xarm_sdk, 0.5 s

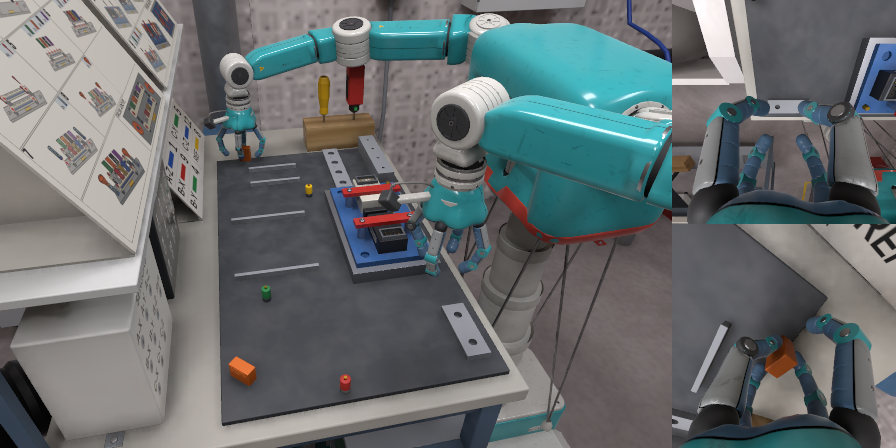R 631 -369 34, 5 -1 -100, -20 -98 0, 15, tips 0 -12 124, 39 0 123, 0 17 125, -39 0 123. L 370 309 200, 0 0 -100, 71 -71 0, 45, tips 0 29 123, 29 0 123, 0 -29 123, -29 0 123. Base. Camera 625 780 636, -17 -79 -60, -98 21 1
right.set_servo_cartesian([631.4, -368.7, 34.4, -179.8, -2.9, -11.3])
right.set_gripper_position(102)
right.move_thumb(0.0, -11.6, 124.1)
right.move_index(39.2, 0.0, 123.5)
right.move_middle(0.0, 16.9, 125.4)
right.move_ring(-39.3, 0.0, 123.3)
left.set_servo_cartesian([370.0, 309.5, 199.6, 179.9, 0.3, 44.9])
left.set_gripper_position(300)
left.move_thumb(0.0, 28.9, 123.4)
left.move_index(29.0, 0.0, 123.1)
left.move_middle(0.0, -29.0, 123.1)
left.move_ring(-28.8, 0.0, 123.2)
base.move(0.0, 0.0, 0.0)

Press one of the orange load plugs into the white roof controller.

right.set_servo_cartesian([625.7, -366.3, 53.5, -179.8, -2.9, -11.3])
right.set_gripper_position(3)
right.move_thumb(0.0, -4.5, 120.0)
right.move_index(39.4, 0.0, 123.5)
right.move_middle(0.0, 10.3, 123.5)
right.move_ring(-39.5, 0.0, 123.2)
left.move_thumb(0.0, 29.7, 123.0)
left.move_index(29.1, 0.0, 122.9)
left.move_middle(0.0, -29.0, 123.9)
left.move_ring(-29.1, 0.0, 123.0)
base.move(0.1, 0.0, 0.0)
